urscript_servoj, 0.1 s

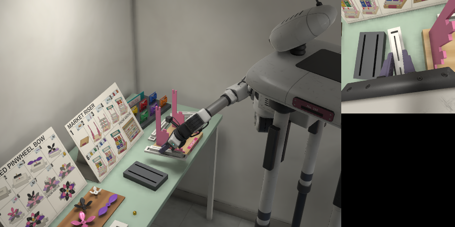R joints 51 84 -109 137 -147 67 75, 664 159 875, 58 27 -77, 42 -91 0, 21. Torso joints 677. Base. Camera -504 1304 2113, 59 -60 -54, -72 -70 0
servoj([0.8842, 1.4678, -1.9007, 2.3915, -2.5642, 1.1693, 1.3100])
rq_move(205)
set_torso([0.677])
set_base([0.000, 0.000, 0.0000])

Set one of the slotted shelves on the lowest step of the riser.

servoj([0.8607, 1.5103, -1.7635, 2.4558, -2.4527, 1.3585, 1.4351])
rq_move(255)
